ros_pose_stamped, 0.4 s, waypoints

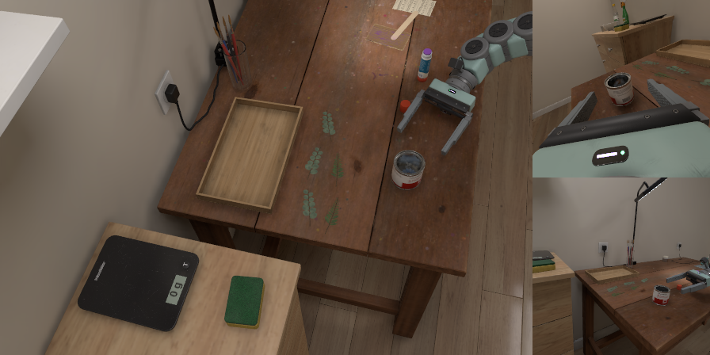R 436 54 842, 38 88 -27, 92 -40 0, 109. Camera 482 854 1898, 24 -48 -84, -95 -28 -11
pose: {position: {x: 0.4363, y: 0.0537, z: 0.8417}, orientation: {x: -0.667, y: -0.437, z: -0.504, w: 0.331}}
gripper: {position: 0.1095}

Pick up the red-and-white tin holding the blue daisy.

pose: {position: {x: 0.4626, y: 0.1248, z: 0.8051}, orientation: {x: -0.667, y: -0.443, z: -0.500, w: 0.330}}
